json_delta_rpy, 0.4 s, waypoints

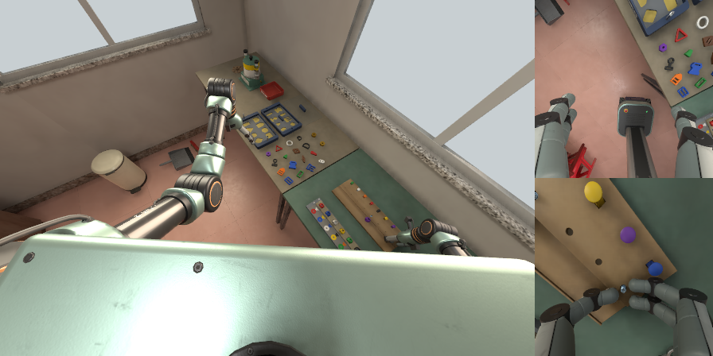R 266 -557 11, 0 0 -100, -5 -100 0, 12, tips 0 -15 129, 12 14 130, -12 14 130. L 598 165 262, 0 0 -100, 0 -100 0, 126, tips 0 75 145, 12 -74 147, -12 -74 147. Base. Camera 118 2 853, 47 2 -88, 5 -100 0

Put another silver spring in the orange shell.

{"right": {"position": {"x": -0.3, "y": -0.3, "z": -0.9}, "grip": 0.01, "thumb": {"thumb_x": 0.0, "thumb_y": 6.0, "thumb_z": 0.0}, "index": {"index_x": 0.0, "index_y": -5.0, "index_z": 0.0}, "middle": {"middle_x": 0.0, "middle_y": -4.0, "middle_z": 0.0}}, "left": {"position": {"x": 0.0, "y": -0.2, "z": -0.1}, "rotation": {"roll": 0.0, "pitch": -0.1, "yaw": 0.0}}, "base": {"forward": -0.1, "left": -0.3, "turn_left": 0.0}}
